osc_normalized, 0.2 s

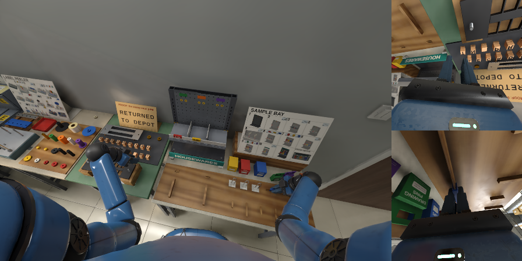R 415 -429 27, 4 37 -93, -99 11 0, 9. L 452 359 216, 35 -23 -91, 53 85 -1, 24. Base. Camera 107 6 925, 62 5 -78, 8 -100 0

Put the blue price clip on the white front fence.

[0.004, 0.012, 0.137, 0.000, 0.000, 0.000, 1.00, 0.000, 0.000, 0.000, 0.000, 0.000, 0.000, 0.49, 0.000, 0.000, 0.000]
